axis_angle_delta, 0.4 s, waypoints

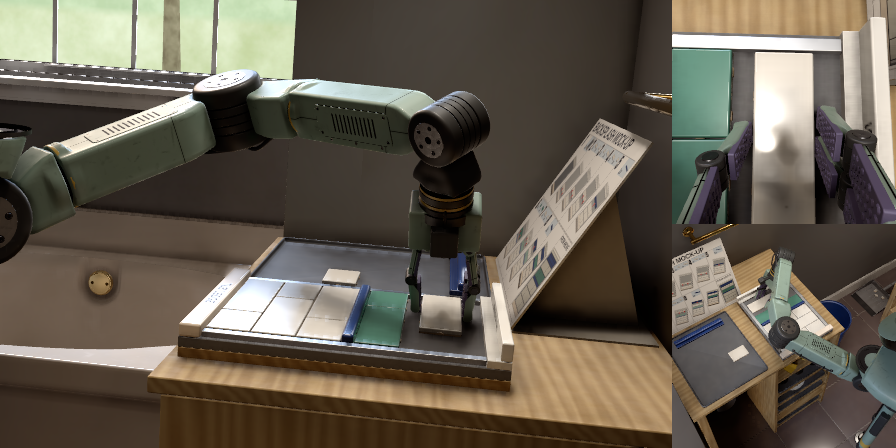R 794 -105 53, 19 38 -91, 93 -35 5, 51. Base. Camera 378 -1171 360, 24 95 -19, 97 -23 7

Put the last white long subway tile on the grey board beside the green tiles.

position: 0.1 0.1 -0.3; rotation: -0.49 0.87 -0.04 0.1; gripper: 6.1
